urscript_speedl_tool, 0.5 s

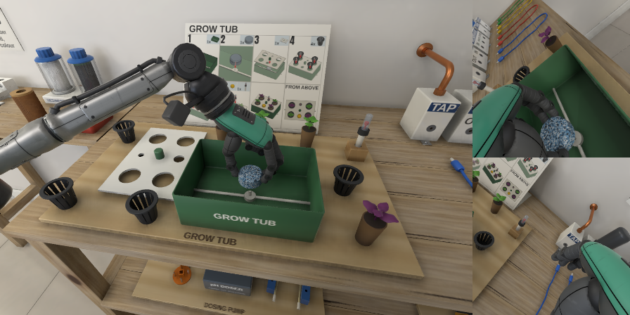R 358 99 192, 0 100 0, 10 0 100, 96, tips 15 -12 123, 21 106 124, 4 106 125, -13 107 122, -28 104 102. L 22 307 328, 0 100 1, -99 0 17, 42, tips 15 -18 124, 24 -75 126, 6 -75 125, -10 -42 56, -22 -42 51. Base. Head 6 29. Camera 391, -1 63 77, 100 2 0

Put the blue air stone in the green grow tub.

speedl(in_tool([0.000, 0.000, 0.000, 0.00, 0.00, 0.00]), a=5) # right
rq_move(0) # right
set_thumb([0.000, 0.000, 0.000]) # right
set_index([0.000, 0.000, 0.000]) # right
set_middle([0.000, 0.000, 0.000]) # right
set_ring([0.000, 0.000, 0.000]) # right
set_little([0.000, 0.000, 0.000]) # right
speedl(in_tool([0.002, 0.000, 0.014, 0.00, 0.00, 0.01]), a=5) # left
rq_move(183) # left
set_thumb([0.000, 0.000, 0.000]) # left
set_index([0.000, 0.000, 0.000]) # left
set_middle([0.000, 0.000, 0.000]) # left
set_ring([0.000, 0.000, 0.000]) # left
set_little([0.000, 0.000, 0.000]) # left
set_base([0.000, 0.000, 0.000])
set_head([0.00, 0.00])
